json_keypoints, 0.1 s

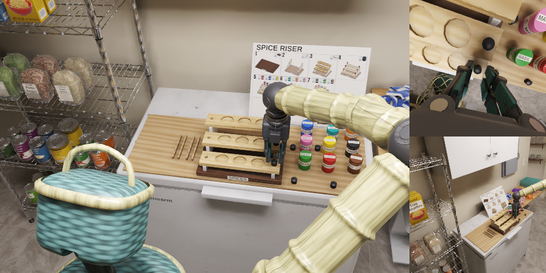R 655 -317 118, -1 0 -100, -11 -99 0, 26. Camera -277 -271 1077, 72 14 -68, 11 -99 -8
{"arm": {"points": [655.3, -317.4, 237.8, 657.3, -294.1, 117.9, 652.0, -340.2, 117.8]}}

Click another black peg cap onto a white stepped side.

{"arm": {"points": [649.0, -335.2, 250.8, 651.1, -309.4, 130.8, 645.2, -360.4, 130.7]}}
